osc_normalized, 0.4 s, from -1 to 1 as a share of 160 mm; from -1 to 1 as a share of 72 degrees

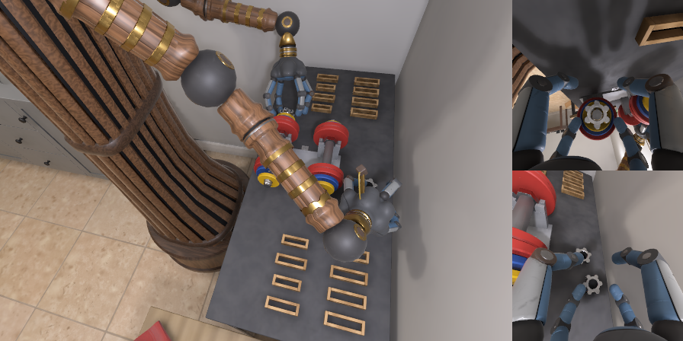R 743 -128 894, 32 73 -60, 80 -55 -24, 78, tips 0 -49 179, 49 0 179, 0 48 179, -48 0 179. L 443 175 869, 16 -67 -72, 79 53 -31, 105, tips 0 62 179, 61 0 179, 0 -62 179, -62 0 179. Base. Camera 583 -547 1621, -21 50 -84, 96 26 -9

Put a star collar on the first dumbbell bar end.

[0.107, 0.061, -0.116, 0.149, 0.229, -0.258, 0.20, 0.000, 0.000, 0.000, 0.000, 0.000, 0.000, 0.000, 0.000, 0.000, 0.000, 0.000, 0.000, 0.000, 0.000, 0.000, 0.000, 0.000, 0.000, -0.07, 0.000, 0.000, 0.000, 0.000, 0.000, 0.000, 0.000, 0.000, 0.000, 0.000, 0.000, 0.000, 0.000, 0.000, 0.000]
